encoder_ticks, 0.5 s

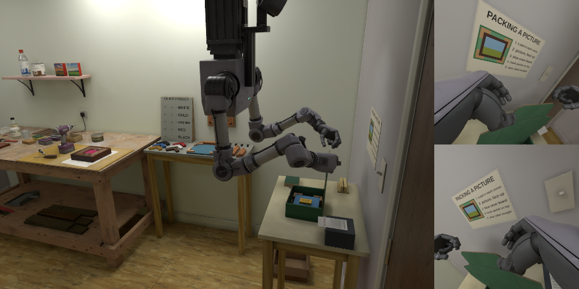R joints 0 6 122 53 -69 27, 480 -106 311, 0 87 -50, 100 3 6, 26, tips 15 27 125, 22 67 125, 5 67 125, -11 40 66, -27 38 59. L joints -1 11 123 55 -68 29, 473 128 310, -1 -85 -53, -100 4 -5, 25, tips 15 -27 124, 22 -67 125, 5 -67 125, -11 -40 66, -27 -38 59. Torso joints 748. Base. Camera 524 -1380 811, -38 87 -32, 92 39 -4
2052,2115,3437,2650,1259,2357,26,15,27,125,22,67,125,5,67,125,-11,40,66,-27,38,59,2042,2176,3448,2679,1270,2373,25,15,-27,124,22,-67,125,5,-67,125,-11,-40,66,-27,-38,59,748,0,0,2048

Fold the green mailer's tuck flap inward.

2051,2116,3437,2650,1259,2358,26,15,27,125,22,67,125,5,67,125,-11,40,66,-27,38,59,2050,2138,3439,2663,1265,2367,25,15,-26,124,22,-67,125,5,-66,125,-11,-40,66,-27,-38,59,748,0,0,2048
